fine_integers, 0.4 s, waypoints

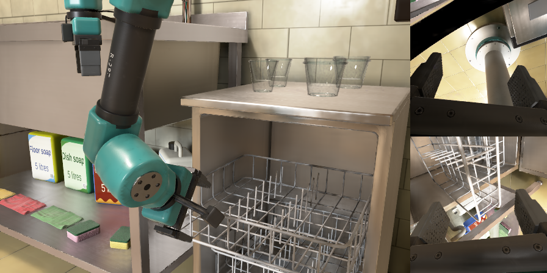R 518 131 544, 46 64 -62, -36 -50 -79, 94. L 306 329 789, 0 0 -100, 32 -95 0, 94. Camera 494 -498 833, 8 97 -23, 100 -8 0
51753,13072,54374,-21473,6988,-3391,9358,30566,32885,78901,30999,5059,10,9400

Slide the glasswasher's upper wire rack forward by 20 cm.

done
